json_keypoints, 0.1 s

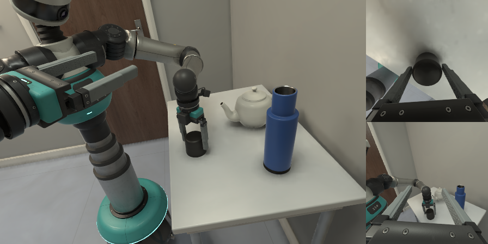R 421 -73 415, -19 98 -7, 96 17 -24, 80. L 346 176 41, 0 0 -100, 100 1 0, 80. Camera 752 -246 512, -61 58 -55, 75 64 -16
{"right": {"points": [443.7, -190.7, 423.5, 373.4, -81.3, 427.1, 469.1, -64.8, 403.2]}, "left": {"points": [346.5, 176.4, 161.1, 396.1, 176.8, 40.9, 296.2, 175.8, 41.2]}}

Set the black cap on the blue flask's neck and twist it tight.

{"left": {"points": [346.3, 176.4, 161.1, 375.9, 176.6, 41.0, 316.0, 176.0, 41.1]}}
